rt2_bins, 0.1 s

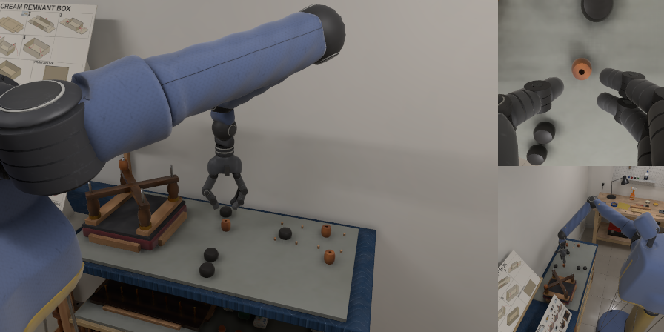R 767 -234 120, -1 0 -100, 50 -87 0, 38, tips 0 -31 176, 15 30 178, -15 30 178. Base. Camera -352 -666 801, 87 27 -41, 30 -95 1

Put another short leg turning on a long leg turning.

0 128 128 124 128 128 128 191 128 128 128 128 128 128 128 128 128 128 128 128
